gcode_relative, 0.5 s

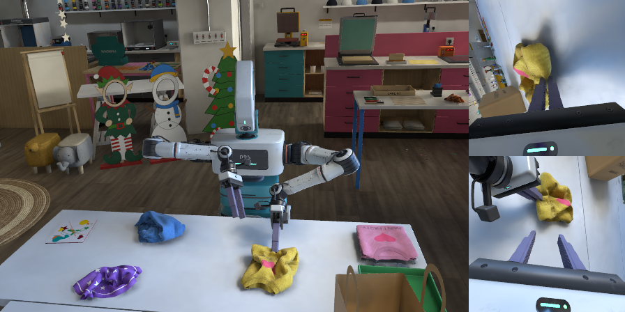R 446 14 907, 57 28 -77, 82 -27 51, 55. L 507 159 791, 82 0 -58, -58 0 -82, 7. Base. Camera 1930 280 1725, -92 -17 -35, -17 99 -4

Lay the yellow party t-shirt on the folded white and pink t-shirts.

T1 G91 G1 X28.5 Y45.7 Z-46.8 A-5.1 B-10.0 C12.4 S55.0
T2 G91 G1 X0.0 Y0.0 Z0.0 A0.0 B0.0 C0.0 S7.0
